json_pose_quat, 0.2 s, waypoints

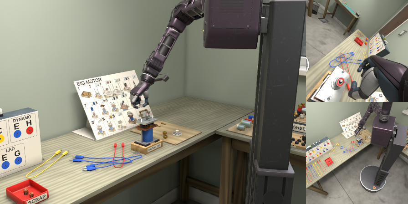R 394 -276 184, 1 0 -100, 59 80 0, 16, tips 14 19 91, 14 59 91, 6 37 62, -8 34 56, -18 33 50. Base. Camera 84 1118 599, 17 -95 -26, -98 -18 0
{"arm": {"position": [0.394, -0.276, 0.184], "rotation": [0.002, 0.313, 0.950, 0.002], "gripper": 0.016, "thumb": [0.014, 0.019, 0.091], "index": [0.014, 0.059, 0.091], "middle": [0.006, 0.037, 0.062], "ring": [-0.008, 0.034, 0.056], "little": [-0.018, 0.033, 0.050]}, "base": [0.000, 0.000, 0.000]}

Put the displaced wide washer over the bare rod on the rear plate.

{"arm": {"position": [0.397, -0.273, 0.177], "rotation": [0.002, 0.262, 0.965, 0.002], "gripper": 0.017, "thumb": [0.014, 0.018, 0.090], "middle": [0.006, 0.036, 0.062], "little": [-0.017, 0.033, 0.050]}}
